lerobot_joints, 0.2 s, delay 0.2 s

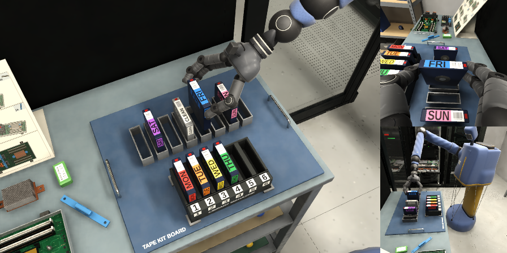R joints 116 11 -127 101 0 1 -158, 789 322 164, 19 81 -55, 97 -23 0, 95, tips 0 -60 177, 15 58 178, -15 58 178. Torso joints 600. Base. Camera 322 666 900, 46 -30 -84, -60 -80 -4
{"j1.pos": 116.2, "j2.pos": 10.8, "j3.pos": -126.6, "j4.pos": 101.0, "j5.pos": 0.2, "j6.pos": 1.5, "j7.pos": -158.1, "grip.pos": 63, "thumb_x.pos": 0.0, "thumb_y.pos": -60.3, "thumb_z.pos": 176.6, "index_x.pos": 15.2, "index_y.pos": 57.6, "index_z.pos": 178.1, "middle_x.pos": -15.2, "middle_y.pos": 57.6, "middle_z.pos": 178.1, "t1.pos": 599.9, "forward.pos": 0.0, "left.pos": 0.0, "turn_left.pos": 0.0}

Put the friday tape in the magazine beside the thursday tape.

{"j1.pos": 122.1, "j2.pos": 12.2, "j3.pos": -123.7, "j4.pos": 110.2, "j5.pos": -2.7, "j6.pos": -3.1, "j7.pos": -153.1, "grip.pos": 53, "thumb_x.pos": 0.0, "thumb_y.pos": -27.0, "thumb_z.pos": 172.5, "index_x.pos": 15.2, "index_y.pos": 30.9, "index_z.pos": 176.1, "middle_x.pos": -15.2, "middle_y.pos": 30.9, "middle_z.pos": 176.0, "t1.pos": 600.8, "forward.pos": 0.0, "left.pos": -0.1, "turn_left.pos": 0.0}
